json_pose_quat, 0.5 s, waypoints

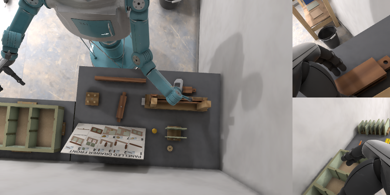R 486 -339 1165, 78 29 -55, 26 -96 -13, 96, tips 15 -12 123, 21 106 124, 4 106 125. L 396 510 805, 11 26 -96, 99 0 12, 52, tips 15 -13 124, 23 -80 126, 6 -81 125. Base. Camera 637 298 2244, -12 0 -99, -5 100 0
{"right": {"position": [0.486, -0.339, 1.165], "rotation": [0.120, -0.875, -0.088, -0.460], "gripper": 0.096, "thumb": [0.015, -0.012, 0.123], "index": [0.021, 0.106, 0.124], "middle": [0.004, 0.106, 0.125]}, "left": {"position": [0.396, 0.510, 0.805], "rotation": [0.049, -0.693, -0.707, -0.133], "gripper": 0.052, "thumb": [0.015, -0.013, 0.124], "index": [0.023, -0.080, 0.126], "middle": [0.006, -0.081, 0.125]}, "base": [0.000, 0.000, 0.000]}

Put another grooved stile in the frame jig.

{"left": {"position": [0.396, 0.510, 0.798], "rotation": [0.049, -0.693, -0.707, -0.134], "gripper": 0.035, "thumb": [0.015, -0.024, 0.124], "index": [0.023, -0.070, 0.126], "middle": [0.006, -0.071, 0.125]}}
